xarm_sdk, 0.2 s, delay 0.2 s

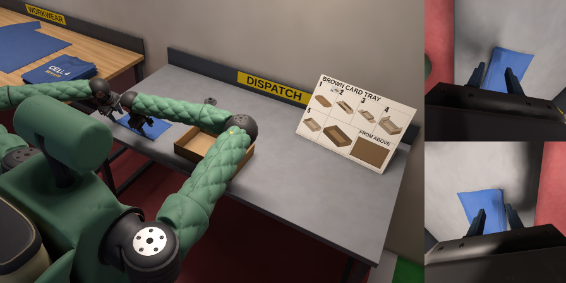R 653 331 58, 35 2 -94, -94 -6 -35, 44. L 646 513 58, 34 3 -94, 94 8 34, 44. Base. Camera -215 -585 1054, 64 41 -65, 55 -83 2
right.set_servo_cartesian([652.5, 331.4, 57.9, -159.7, 0.0, -86.0])
right.set_gripper_position(341)
left.set_servo_cartesian([646.1, 513.2, 57.9, 160.4, 0.1, 94.6])
left.set_gripper_position(342)
base.move(0.0, 0.0, 0.0)

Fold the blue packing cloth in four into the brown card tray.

right.set_servo_cartesian([671.5, 323.6, 76.6, -165.1, 1.0, -72.7])
left.set_servo_cartesian([642.6, 494.6, 77.5, 165.9, 0.8, 107.1])
base.move(0.1, 0.0, 0.0)
